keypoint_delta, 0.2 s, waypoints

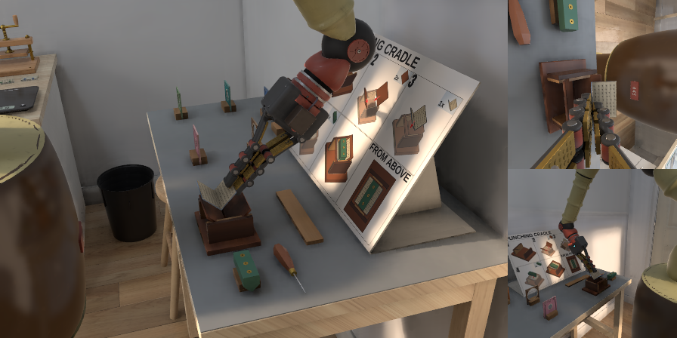R -47 412 742, -66 73 -17, -70 -68 -19, 1. Camera 509, -2 47 88, 100 4 0

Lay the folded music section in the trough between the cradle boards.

R503510498491492497498498499
